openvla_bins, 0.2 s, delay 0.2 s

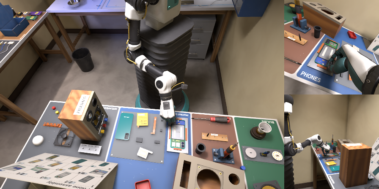R 178 140 902, 36 61 70, -16 78 -60, 2, tips 15 34 124, 16 58 125, 7 44 69, -10 41 61, -22 40 55. Base. Camera 867, -9 -58 -81

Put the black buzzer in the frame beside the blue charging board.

128 130 129 128 130 131 0 128 128 128 128 128 128 128 128 128 128 128 128 128 128 128 128 128 128
